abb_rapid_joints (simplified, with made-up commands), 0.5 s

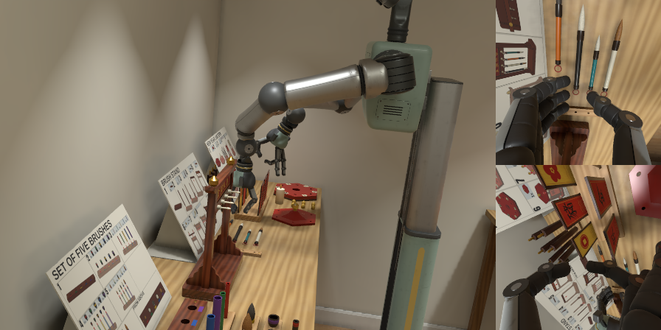R joints 24 56 -41 125 -71 -54 -33, 483 -261 243, 50 0 -87, -81 34 -47, 20, tips 0 -20 129, 23 103 129, 0 18 131, -23 97 134. L joints 75 5 -112 70 -63 -8 157, 516 8 118, 1 0 -100, -100 -1 -1, 24, tips 0 22 145, 23 -20 146, 0 -20 146, -23 -20 146. Torso joints 928. Base. Camera 260 1749 743, 13 -96 -25, -98 -16 9
T_ROB_R: MoveAbsJ [24.4,56.5,-41.1,125.4,-71.3,-53.9,-32.8], v10, fine, tool0;
T_ROB_R: g_MoveTo 19.9;
T_ROB_R: Set_thumb [0.0,-19.6,128.8];
T_ROB_R: Set_index [23.0,102.6,128.8];
T_ROB_R: Set_middle [0.0,18.0,130.6];
T_ROB_R: Set_ring [-23.0,97.1,134.0];
T_ROB_L: MoveAbsJ [74.5,4.7,-111.7,69.8,-63.1,-7.9,157.1], v10, fine, tool0;
T_ROB_L: g_MoveTo 24.1;
T_ROB_L: Set_thumb [0.0,21.6,144.6];
T_ROB_L: Set_index [23.0,-20.3,146.1];
T_ROB_L: Set_middle [0.0,-20.2,146.1];
T_ROB_L: Set_ring [-23.0,-20.4,146.3];
Set_torso [928.2];
Set_base [0.0,0.0,0.0];

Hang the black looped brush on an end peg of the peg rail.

T_ROB_R: MoveAbsJ [24.5,56.5,-41.1,125.4,-71.4,-53.9,-32.7], v10, fine, tool0;
T_ROB_R: g_MoveTo 20.2;
T_ROB_R: Set_thumb [0.0,-19.2,128.9];
T_ROB_R: Set_index [23.0,102.3,129.1];
T_ROB_R: Set_middle [0.0,18.3,130.4];
T_ROB_R: Set_ring [-23.0,102.7,129.2];
T_ROB_L: MoveAbsJ [68.4,2.9,-111.5,62.4,-59.9,-10.3,151.8], v100, fine, tool0;
T_ROB_L: g_MoveTo 24.3;
T_ROB_L: Set_thumb [0.0,21.2,144.6];
T_ROB_L: Set_index [23.0,-20.2,146.0];
T_ROB_L: Set_middle [0.0,-19.7,145.8];
T_ROB_L: Set_ring [-23.0,-20.4,146.2];
Set_base [-0.1,0.1,0.0];
